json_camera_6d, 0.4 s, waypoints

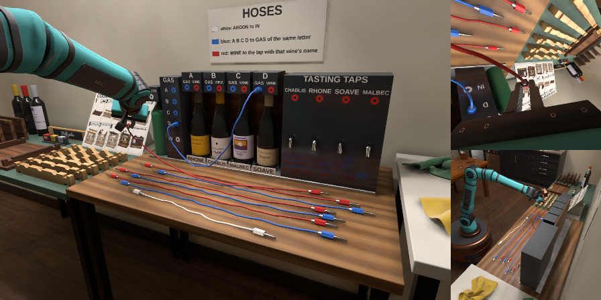R -349 -93 1025, -34 38 86, -94 -16 -30, 14. Camera 427, -3 -95 -32
{"arm": {"position": [-0.349, -0.093, 1.025], "rotation": [-0.024, 0.913, -0.407, -0.939, -0.160, -0.305], "gripper": 0.014}}

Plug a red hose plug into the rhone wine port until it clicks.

{"arm": {"position": [-0.328, -0.122, 1.067], "rotation": [-0.347, 0.869, -0.352, -0.919, -0.390, -0.059], "gripper": 0.000}}
